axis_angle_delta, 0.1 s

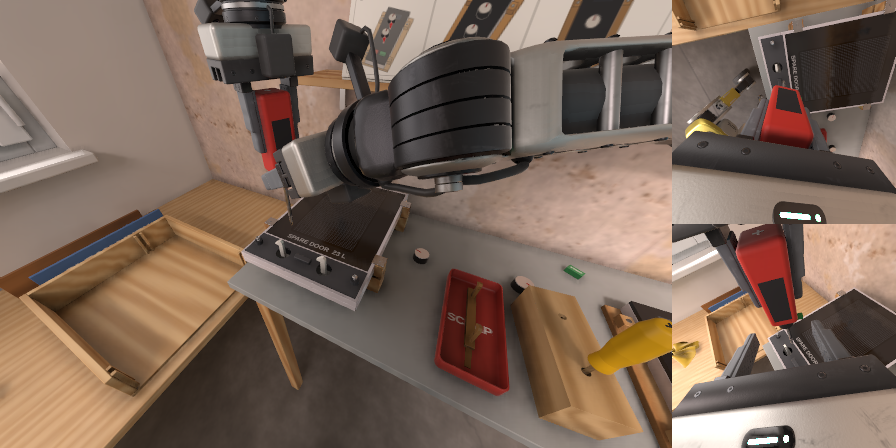R 406 51 285, 66 56 -50, 65 -76 1, 74. L 447 84 315, 0 -1 -100, 64 -76 0, 42. Base. Head 0 40. Camera 125 0 426, 76 0 -64, 0 -100 0

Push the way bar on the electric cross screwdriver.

right position: 1.7 1.5 -1.3; rotation: 0.30 0.63 -0.72 0.3
left position: 0.0 0.1 0.1; gripper: 3.2
base: 0.0 0.0 0.0
